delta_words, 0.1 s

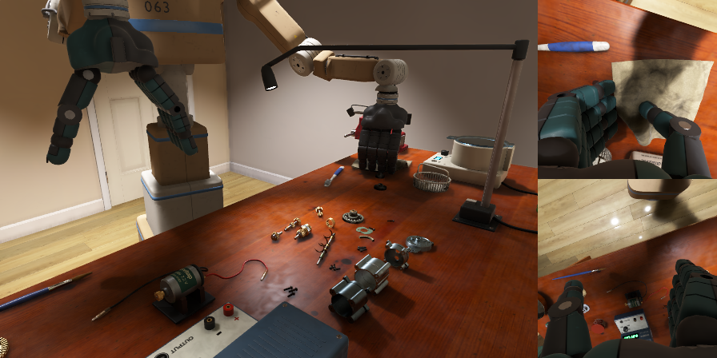R -232 126 540, 0 100 0, 87 0 48, 156, tips 0 -96 181, 43 93 184, 14 93 184, -14 93 184, -43 93 184. L 344 303 1022, -1 100 1, 44 0 90, 40, tips 0 35 180, 43 -31 183, 14 -31 183, -14 -31 183, -43 -31 183. Camera 1094, 0 33 94, 100 0 0

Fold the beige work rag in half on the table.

R right 0 tipaway 0 L down 4 near 1 tipaway 0 open 1t500500500i500500500m500500500r500500500l500500500
